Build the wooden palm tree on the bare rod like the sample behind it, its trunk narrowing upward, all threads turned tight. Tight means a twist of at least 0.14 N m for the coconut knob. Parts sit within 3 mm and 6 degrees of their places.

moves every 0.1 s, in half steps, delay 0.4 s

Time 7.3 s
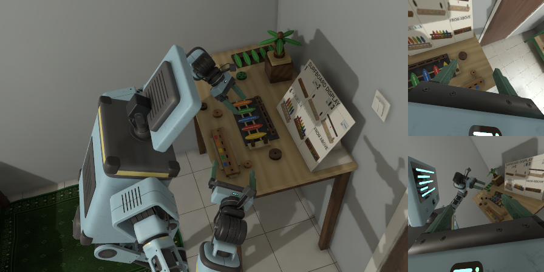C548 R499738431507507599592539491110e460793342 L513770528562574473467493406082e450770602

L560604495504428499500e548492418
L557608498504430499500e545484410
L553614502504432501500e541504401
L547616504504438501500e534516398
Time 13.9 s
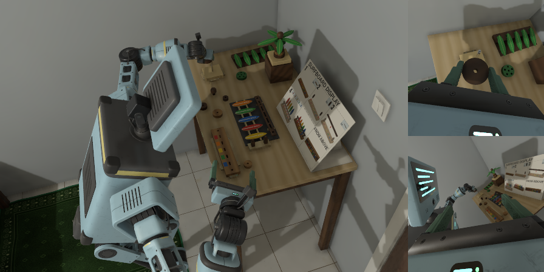C548 R499738431507507599592539491110e460793342 L475809665518573566596500473055e388770621

Re500502500 L522502553e529484501
L522502551
L516498544
L510502533
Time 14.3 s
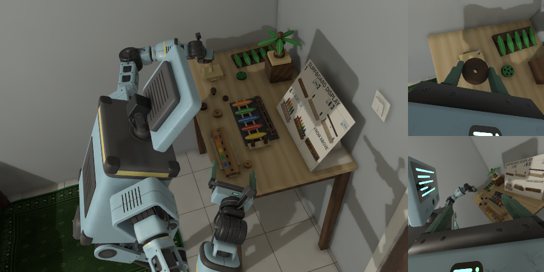C548 R499738431507507599592539491110e460793342 L476809668518573566596500473055e391769621

L507500517
L503500506
hold
hold
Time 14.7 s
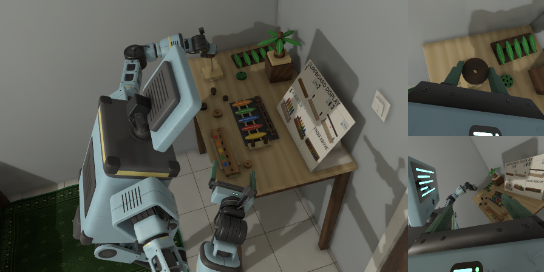C548 R499738431507507599592539491110e460794342 L479809677518574565596500473055e395767621

L500502498
L498504498
L498508498
L500510500
L500512500
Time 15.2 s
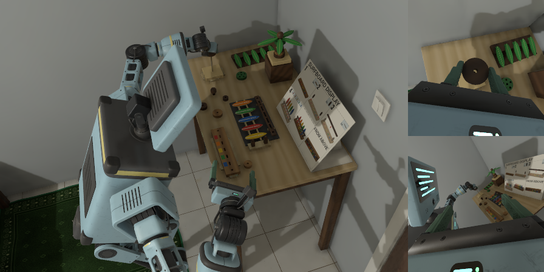C548 R499738431507507599592539491110e460794342 L480809680518573565596500473055e397767621

L500510500
L500506500
L500502500
hold
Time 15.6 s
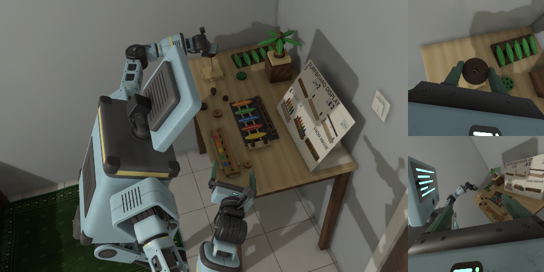C548 R499738431507507599592539491110e460794342 L480811679518573565596500473055e396767621

hold
L500524500
L500550500
L500572500
L500584502
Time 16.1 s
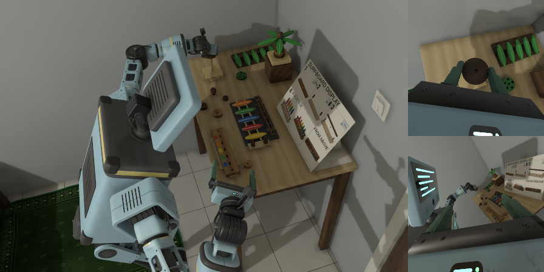C548 R499738431507507599592539491110e460794342 L480812679518573565596500473055e397767621

L500578502
L500568500
L500554500
L500540500e512500500
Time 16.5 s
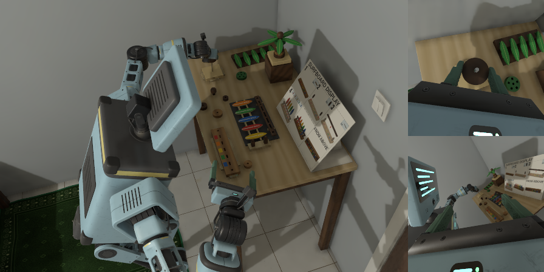C548 R499738431507507599592539491110e460794342 L480822679518573566596500473055e397769622

L500520498
hold
hold
hold
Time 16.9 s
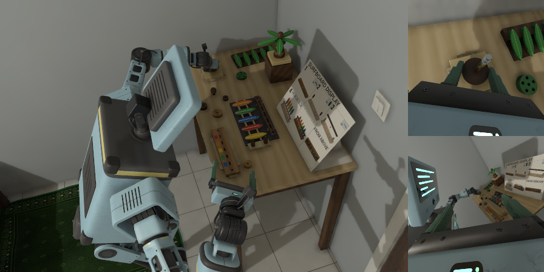C548 R499738431507507599592539491110e460794342 L480836680518573565596500473055e400772622

L500500502500500500520
hold
hold
hold
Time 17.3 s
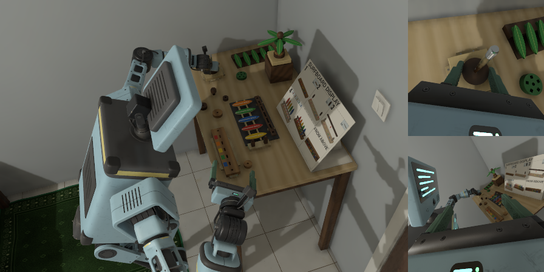C548 R499738431507507599592539491110e460793342 L480839679518573565596500473055e401771621

L499498494
L493482475
L487464452500502500500
L486460425500514500500
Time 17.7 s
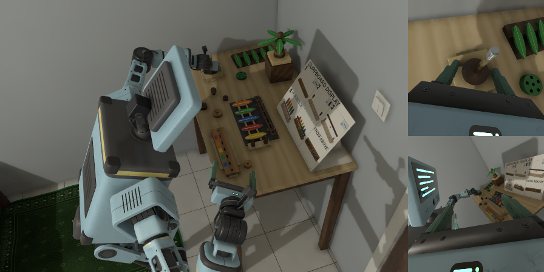C548 R499738431507507599592539491110e460793342 L480839680518573565596500473075e401771621

L491468404498530500500
L496478387496546503500
L502486378496558503500
L504492375498564502500
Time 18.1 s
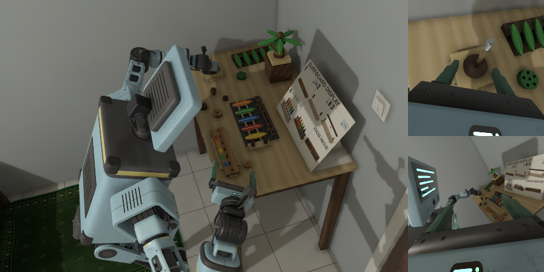C548 R499738431507507599592539491110e460793342 L479835674519573565596500473075e397771622

L504498377498566502500
L506500379496566503500
L506502379496566503500
L506506375496566503500e480510491
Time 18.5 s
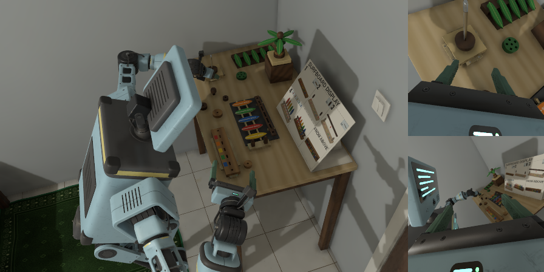C548 R499738431507507599592539491110e460794342 L478830651536575556583500445075e383774621

L506510375498562502500e491508498
L507516385498552502500
L507528403498540502500
L512536435498526502500
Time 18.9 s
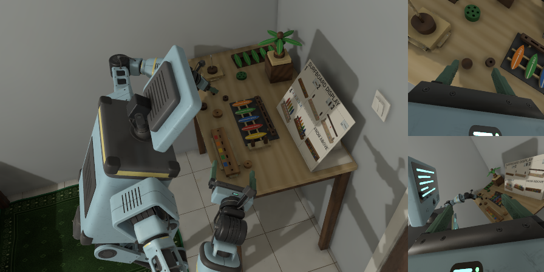C548 R499738431507507599592539491110e460794342 L480829626556576532549501413075e374776618

L514538465498512500500
L508526486
hold
L500500500500500500500
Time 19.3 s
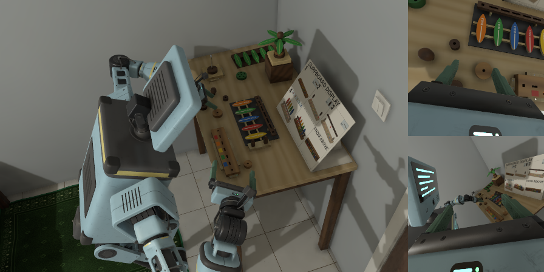C548 R499738431507507599592539491110e460793342 L482832602563577508513501401075e375776619

hold
L502502502
L506516501
L508530499
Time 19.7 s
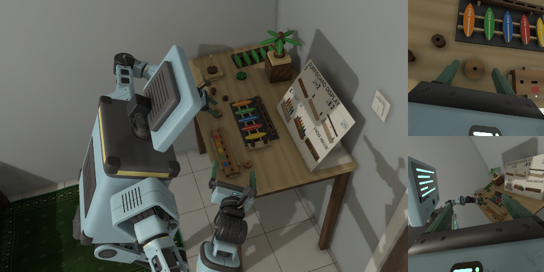C548 R499738431507507599592539491110e460794342 L484838597563578504507500400075e379775620

L510534498
L508526501
L504514499
hold
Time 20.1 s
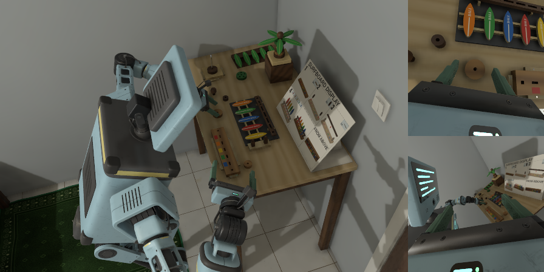C548 R499738431507507599592539491110e460793342 L484839597563577504507500400075e380775620

L500500500
hold
L500500500500500500460
L500500500500500500460
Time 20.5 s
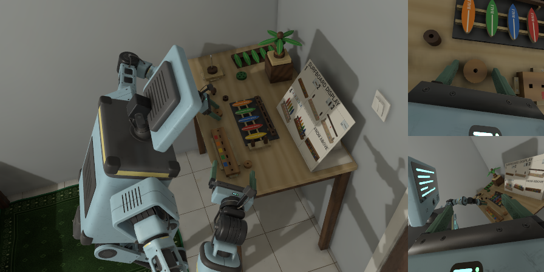C548 R499738431507507599592539491110e460794342 L486844597563578504507500400075e384775621

L500500500500500500460
L500500500500500500460
L500500500500500500490
L500500500500500500490
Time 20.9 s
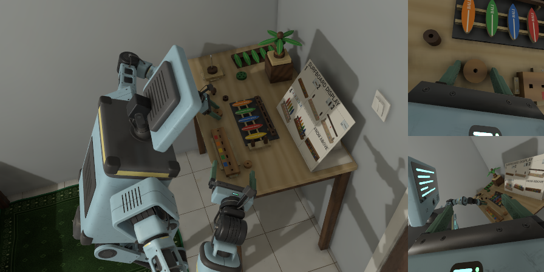C548 R499738431507507599592539491110e460793342 L486845597563578504507500400060e384775621

L500494502500500500490
L501470514500496500500
L500442533500488500500
L496430566500478500500
L493430595500468500500
L490438612500460500500
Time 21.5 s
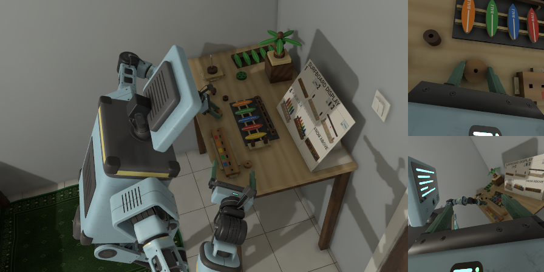C548 R499738431507507599592539491110e460794342 L486844597563578504507500400048e384775621

L489444616500454500500
L489448620502452500500
L490450622502452500500
L488454622500452500500
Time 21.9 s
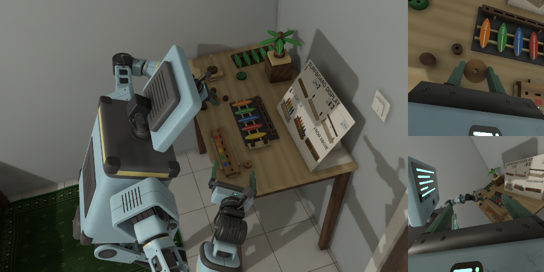C548 R499738431507507599592539491110e460794342 L485831610562578514522500403048e377775619

L488456622500452500500
L490458622502454502500
L493462619502458502500
L499472608500466500500
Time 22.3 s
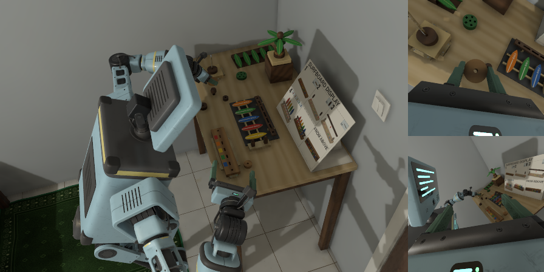C548 R499738431507507599592539491110e460794342 L482819636553577534554500416048e375774619

L503484595500474500500
L509498574502486500500
Re500502500 L516506552502494500500e533486502
L511508528
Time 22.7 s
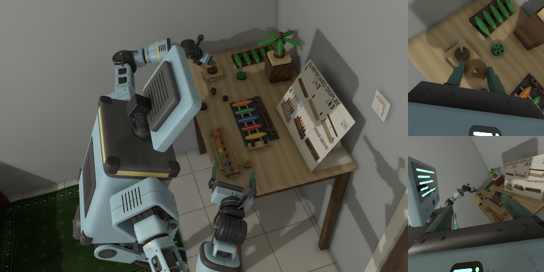C548 R499738431507507599592539491110e460794342 L479810661539578549579500438048e382772620

hold
hold
hold
L502504500
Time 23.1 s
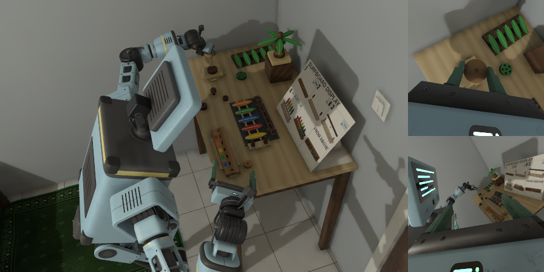C548 R499738431507507599592539491110e460794342 L480810678532578553586500449048e390770621

L502506502
L502508502
L500510500
L500512500
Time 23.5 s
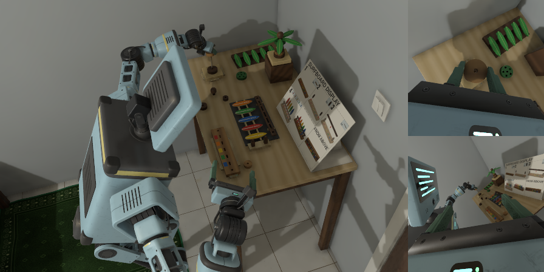C548 R499738431507507599592539491110e461794342 L480810679532578554586500449048e391769621

L498514500
L500528500
L500544500
L500560500
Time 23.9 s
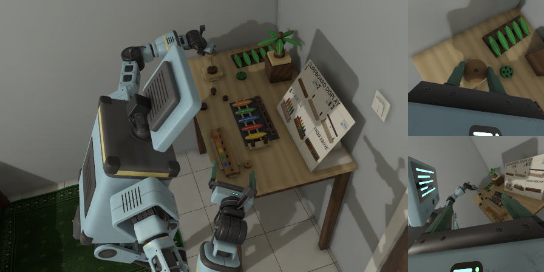C548 R499738431507507599592539491110e461794342 L481811679532578554586500449048e391769621

L500568500
L500566500
L500558500
L500544500
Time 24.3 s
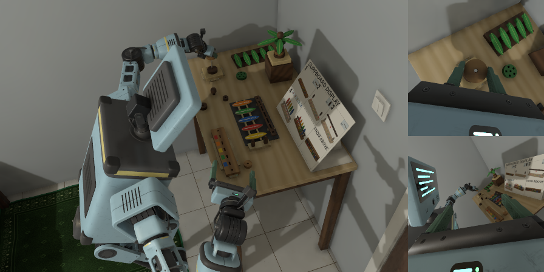C548 R499738431507507599592539491110e461794342 L481817679532578554586500449048e391770621

L500532500
L500516500
hold
hold
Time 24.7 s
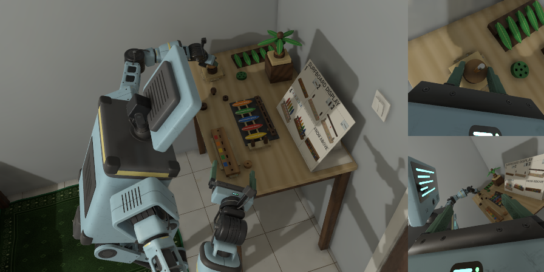C548 R499738431507507599592539491110e461794342 L480831679532578554586500449048e393772622

L500500500500500500520
hold
hold
hold
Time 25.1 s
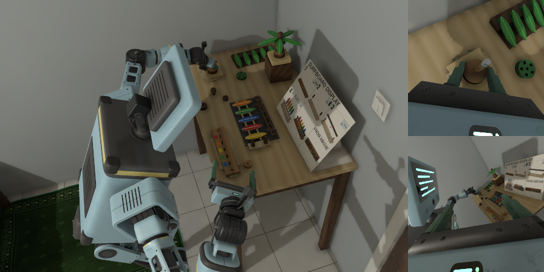C548 R499738431507507599592539491110e461794342 L481835679532578554586500449048e394773622

L492490487
L480472467
L469462443500498500500
L465464419500492500500
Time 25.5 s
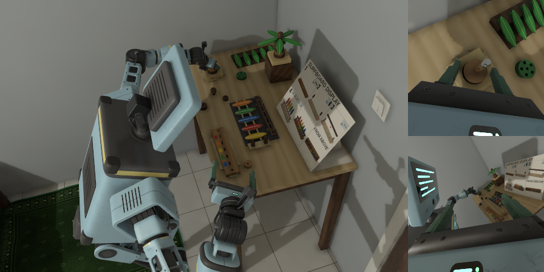C548 R499738431507507599592539491110e461794342 L481835679532578554586500449068e394773622

L467476398500488500500
L470488383500484500500
L473498375498482502500
L475504372498480502500
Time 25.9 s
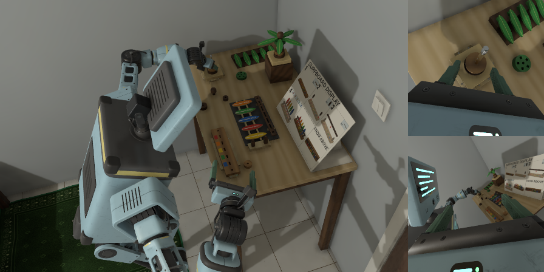C548 R499738431507507599592539491110e461794342 L477830673532578554586500449068e387773621

L479508372500478502500
L479512374500478500500
L480520382498482500500e558492506
L483528395498486502500e566490506
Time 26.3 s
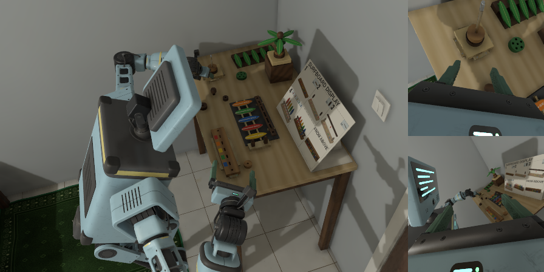C548 R499738431507507599592539491110e461794342 L471827649526577558591500459068e380774620

L488536423498490502500
L492546459
L497540484
L499522496500498500500
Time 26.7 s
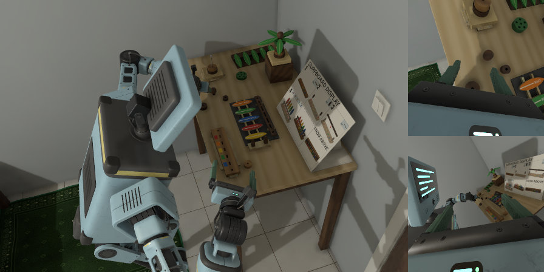C548 R499738431507507599592539491110e460794343 L467829622518577561596500472068e388773621

hold
hold
hold
L501516508
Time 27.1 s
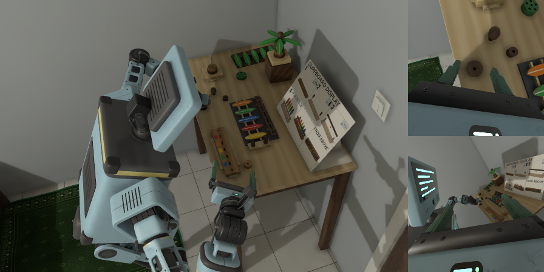C548 R499738431507507599592539491110e461794342 L465837612515578561597500477068e398773622

L503532514
L504534513
L504526509
hold
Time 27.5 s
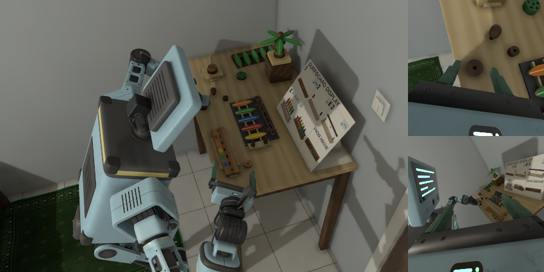C548 R499738431507507599592539491110e461794342 L466838611514578561597500477068e398773622

hold
hold
L500500500500500500460
L500502500500500500460
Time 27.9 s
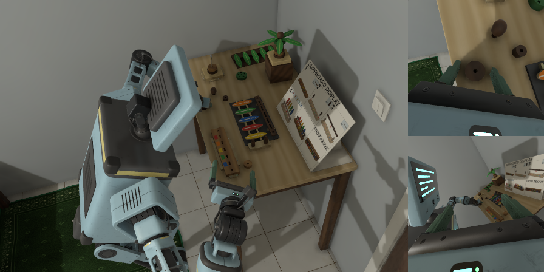C548 R499738431507507599592539491110e461794342 L466844614514578561597500477068e399775622

L500502500500500500460
L500500500500500500460
L500500500500500500490
L500500500500500500490
L501482506500502500490
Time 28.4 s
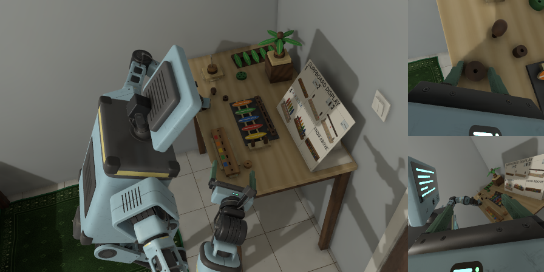C548 R499738431507507599592539491110e461794342 L466844614514578561597500477049e399775622

L504452520500504500500
L510428543500506500500
L516422574500510500500
L520426598500514500500
L522432608500518500500
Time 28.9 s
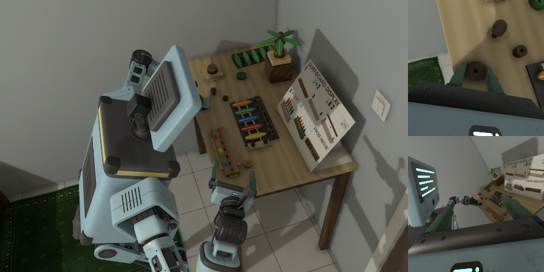C548 R499738431507507599592539491110e461794342 L466843614515578561597500477043e398774622

L522436610500518500500
L523440612502518500500
L525444613502518498500
L527450613502518498500
